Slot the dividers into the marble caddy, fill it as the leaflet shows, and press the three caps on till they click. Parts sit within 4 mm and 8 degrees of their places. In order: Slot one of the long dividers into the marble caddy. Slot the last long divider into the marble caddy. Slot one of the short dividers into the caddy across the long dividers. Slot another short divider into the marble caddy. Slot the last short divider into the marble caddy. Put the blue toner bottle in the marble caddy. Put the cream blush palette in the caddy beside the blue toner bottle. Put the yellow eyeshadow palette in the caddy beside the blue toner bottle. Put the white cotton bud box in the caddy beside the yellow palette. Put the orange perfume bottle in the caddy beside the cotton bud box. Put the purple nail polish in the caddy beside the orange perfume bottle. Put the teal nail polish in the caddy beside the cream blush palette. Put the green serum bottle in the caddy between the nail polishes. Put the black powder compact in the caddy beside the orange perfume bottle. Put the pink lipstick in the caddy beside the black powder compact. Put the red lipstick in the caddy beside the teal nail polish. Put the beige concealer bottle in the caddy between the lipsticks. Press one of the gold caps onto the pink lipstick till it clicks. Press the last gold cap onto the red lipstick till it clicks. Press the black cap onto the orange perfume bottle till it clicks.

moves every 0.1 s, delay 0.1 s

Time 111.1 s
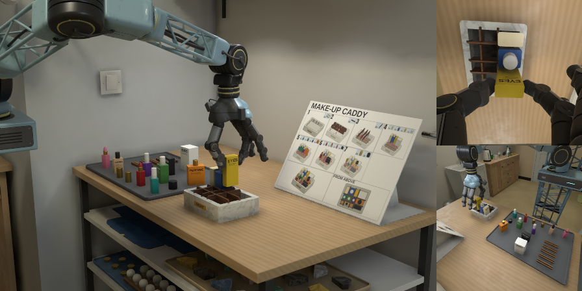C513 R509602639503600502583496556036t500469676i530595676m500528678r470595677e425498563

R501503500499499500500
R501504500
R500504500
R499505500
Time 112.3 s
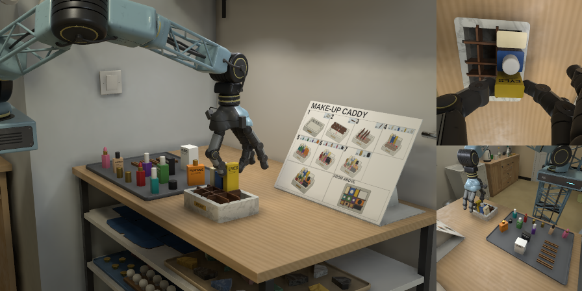C513 R509608639503600501582497557036t500469676i530595676m500528678r470595677e427501564

R500505500
R500505500
R500505500
R499505500
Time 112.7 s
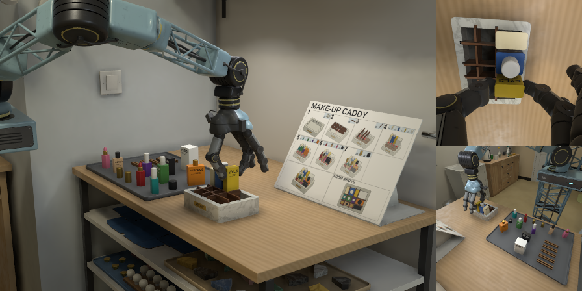C513 R509611639503600501582497557036t500469676i530595676m500528678r470595677e427502564

R499505500
R500505500
R500505500
R500504500
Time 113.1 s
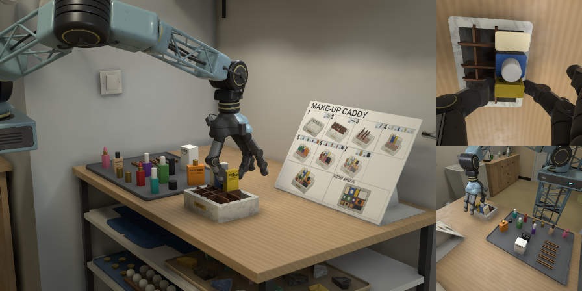C513 R509613639503600501582497557036t500469676i530595676m500528678r470595677e428503564

R500503500e501505498
hold
hold
hold
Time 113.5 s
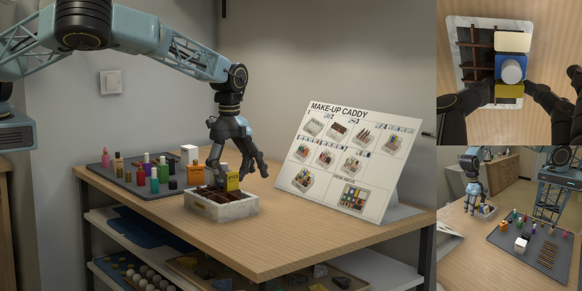C513 R509614639503600501582496557036t500469676i530595676m500528678r470595677e428504563

Rt500510498i500499501m500485496
Rt500503499i500499500m500495499
Rt500499500i500500499m500501500
Ri500501500
R500501500t500499500i500501500
Rt500499500m500501500
Rt500497500m500502500
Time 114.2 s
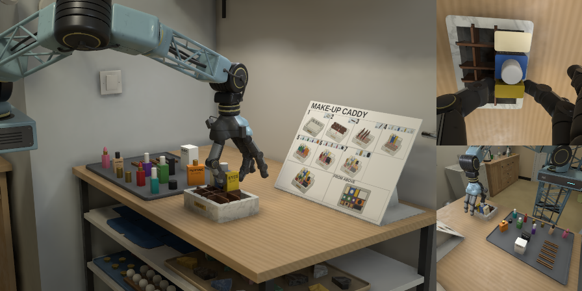C513 R509615639503600501582496557040t500467676i530596676m500530678r470595677e428504563

Rt500495500i500509495m500506500r500510495
Rt500495500i500519489m500505500r500517491
Rt500498500i500520488m500503500r500519489
Ri500518488r500515490
Ri500511492r500511491
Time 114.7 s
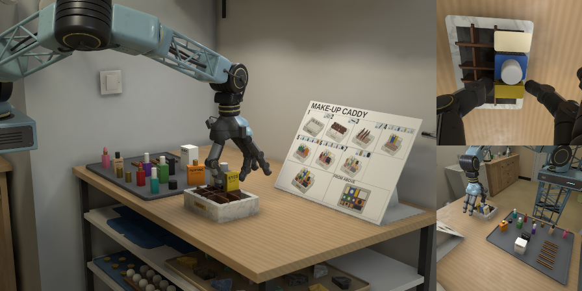C513 R509615639503600501582496557049t500463676i530613666m500535678r470611668e428504563

Ri500508493r500510491
Ri500505496r500508493
hold
R499499500t500499500m500501500r500503498
